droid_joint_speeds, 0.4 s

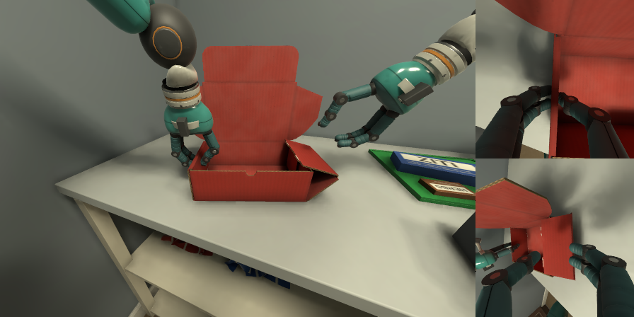R joints 85 77 -89 97 -51 37 -68, 531 -211 959, 28 61 -74, -1 -77 -63, 44, tips 0 -31 146, 12 30 147, -12 30 147. L joints 117 36 -127 93 -83 39 -15, 532 93 883, 28 0 -96, -2 -100 0, 3, tips 0 10 145, 12 -10 146, -12 -10 146. Torso joints 482. Base. Head 0 28. Camera 199 0 1066, 88 0 -47, 0 -100 0

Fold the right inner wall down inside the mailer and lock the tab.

[-0.28, 0.05, 0.21, -0.13, 0.33, 0.07, -0.42, 0.65, 0.000, 0.000, 0.000, 0.000, 0.000, 0.000, 0.000, 0.000, 0.000, 0.00, 0.00, 0.00, 0.00, 0.00, 0.00, 0.00, 1.00, 0.000, 0.000, 0.000, 0.000, 0.000, 0.000, 0.000, 0.000, 0.000, 0.000, 0.000, 0.000, 0.000, 0.00, 0.00]
